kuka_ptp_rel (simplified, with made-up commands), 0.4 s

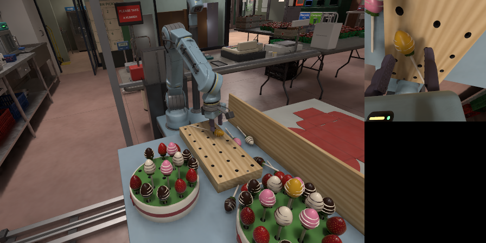R joints 12 17 17 107 -20 62 138, 516 19 108, 7 4 -100, 51 -86 0, 50. Torso joints 350. Base. Camera 1153 -314 556, -83 26 -50, 34 94 -7

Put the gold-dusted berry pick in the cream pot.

PTP_REL {A1 -1.35, A2 0.59, A3 -0.13, A4 3.38, A5 0.98, A6 -4.77, A7 3.13}
